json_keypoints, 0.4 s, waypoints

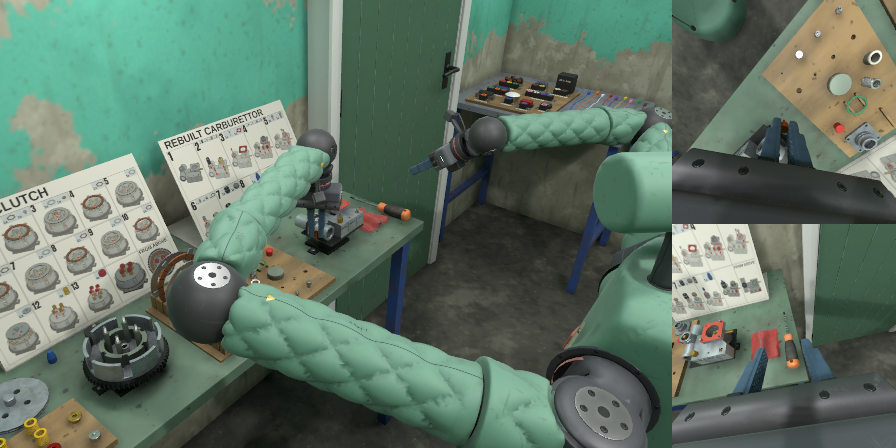R 666 -342 1016, 79 -1 -62, -1 -100 0, 48. L 746 -10 943, 0 0 -100, 86 51 0, 10. Base. Camera 49 835 1626, 52 -68 -52, -79 -61 2
{"right": {"points": [571.6, -341.5, 1090.0, 666.4, -308.3, 1016.2, 665.7, -376.2, 1016.0]}, "left": {"points": [746.6, -10.2, 1063.5, 759.3, -2.6, 943.4, 733.1, -18.0, 943.5]}, "base": [0.0, 0.0, 0.000]}

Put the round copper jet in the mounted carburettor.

{"right": {"points": [571.1, -341.6, 1090.0, 666.0, -307.7, 1016.6, 665.7, -375.6, 1016.2]}, "left": {"points": [746.3, -96.0, 1093.2, 748.7, -86.3, 973.2, 744.9, -105.9, 973.3]}}
